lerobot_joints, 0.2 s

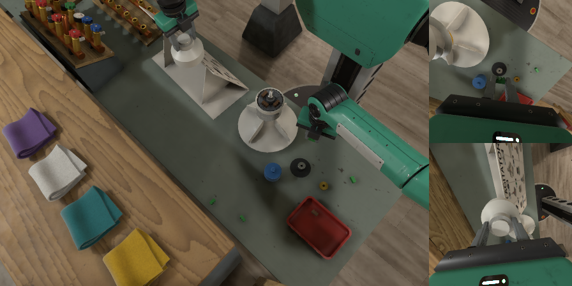R joints 112 68 -99 125 -76 94 -28, 446 -312 363, -1 1 -100, -100 8 1, 51. L joints 91 38 -108 138 -102 78 122, 348 126 187, -1 1 -100, -35 94 1, 21. Torso joints 659. Camera 757 266 1076, -19 -35 -92, -72 68 -11
{"right_j1.pos": 111.9, "right_j2.pos": 67.6, "right_j3.pos": -99.1, "right_j4.pos": 125.3, "right_j5.pos": -76.3, "right_j6.pos": 94.3, "right_j7.pos": -28.1, "right_grip.pos": 47, "left_j1.pos": 91.3, "left_j2.pos": 38.1, "left_j3.pos": -108.4, "left_j4.pos": 138.2, "left_j5.pos": -102.4, "left_j6.pos": 77.9, "left_j7.pos": 121.6, "left_grip.pos": 19, "t1.pos": 659.3}

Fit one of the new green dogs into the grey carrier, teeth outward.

{"right_j1.pos": 111.8, "right_j2.pos": 67.8, "right_j3.pos": -99.6, "right_j4.pos": 125.5, "right_j5.pos": -76.7, "right_j6.pos": 93.8, "right_j7.pos": -28.1, "right_grip.pos": 38, "left_j1.pos": 93.2, "left_j2.pos": 29.3, "left_j3.pos": -103.7, "left_j4.pos": 136.3, "left_j5.pos": -96.6, "left_j6.pos": 79.7, "left_j7.pos": 122.2, "left_grip.pos": 0, "t1.pos": 663.6}
